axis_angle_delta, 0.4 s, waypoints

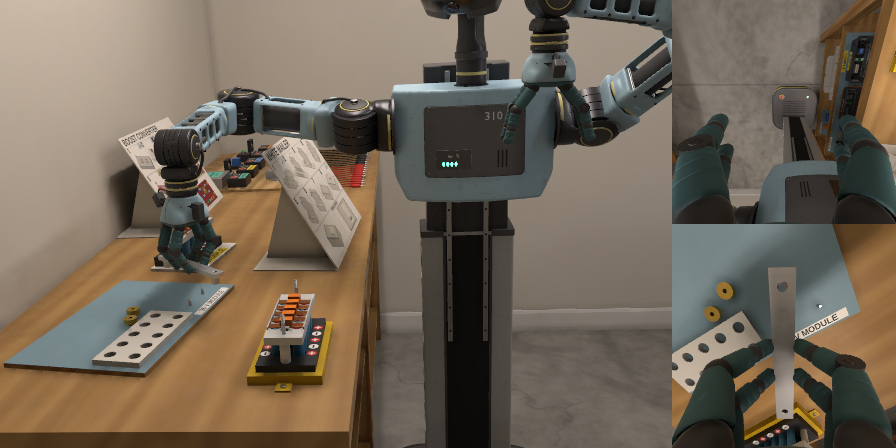R 292 -548 963, 0 -1 -100, -80 60 0, 16, tips 19 -16 130, 19 16 130, -19 16 130, -19 -16 130. L 308 101 1187, 0 0 -100, 0 -100 0, 112, tips 19 66 131, 19 -66 131, -19 -66 131, -19 66 131. Base. Camera 1532 -133 1390, -96 -10 -28, -9 99 -5

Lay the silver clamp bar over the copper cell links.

right position: 10.2 12.1 3.5; rotation: 0.01 -0.01 -1.00 28.9; gripper: 0.2; thumb: 0.0 1.3 -0.5; index: 0.0 -2.1 -1.0; middle: 0.0 -2.1 -0.9; ring: 0.0 2.1 -0.9
left position: 0.0 0.0 0.0; rotation: -0.49 0.87 0.04 0.1
base: 0.0 0.0 0.0
